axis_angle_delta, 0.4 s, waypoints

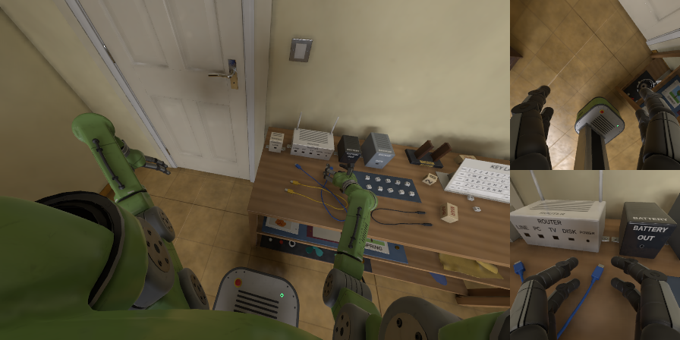R 682 -244 41, 87 20 -45, 22 -98 0, 47, tips 18 -32 147, 18 32 147, -18 33 146, -18 -32 146. L 367 509 163, 7 0 -100, 70 -71 5, 126, tips 18 74 147, 18 -74 147, -18 -74 147, -18 74 147. Base. Camera 105 18 708, 58 14 -80, 23 -97 0

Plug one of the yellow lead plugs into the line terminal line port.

right position: -3.5 4.1 4.1; rotation: -0.07 0.23 0.97 13.1; gripper: 4.7; thumb: 0.0 0.0 0.0; index: 0.0 0.0 0.0; middle: 0.0 0.0 0.0; ring: 0.0 0.0 0.0
left position: 0.0 0.0 0.0
base: 0.0 0.0 0.0
